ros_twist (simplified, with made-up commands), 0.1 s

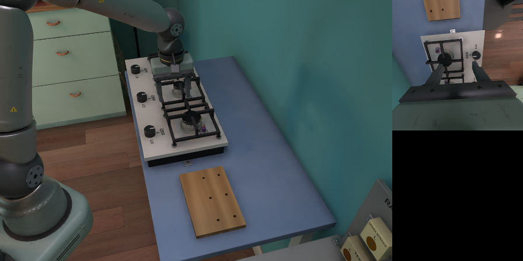R 480 -138 228, 1 0 -100, -69 73 -1, 70. Base. Camera -192 -582 854, 63 35 -69, 48 -88 0

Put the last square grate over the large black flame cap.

twist: {linear: {x: -0.003, y: 0.004, z: 0.007}, angular: {x: 0.00, y: 0.00, z: 0.00}}
gripper: {position: 0.070}
cmd_vel: {linear: {x: 0.000, y: 0.000}, angular: {z: 0.00}}
